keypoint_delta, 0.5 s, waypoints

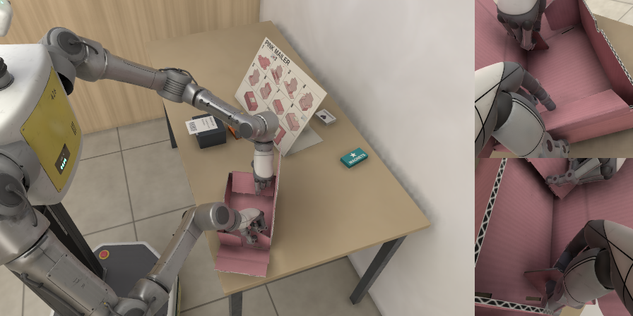R 67 1049 579, 39 88 -28, 59 -1 81, 0, tips 18 42 121, 20 56 122, 7 50 65, -11 47 60. L 69 1037 785, -7 99 14, -9 -15 98, 26, tips 14 -25 133, 17 -87 135, 7 -47 77, -11 -45 69. Base. Camera 1884, 0 75 66, 100 0 0

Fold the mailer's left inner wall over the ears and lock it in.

R502512497499502500499502500t504528485i506476481m500499503r500500500 L503503502499501487497497517t499497500i500508500m500500500r500501499
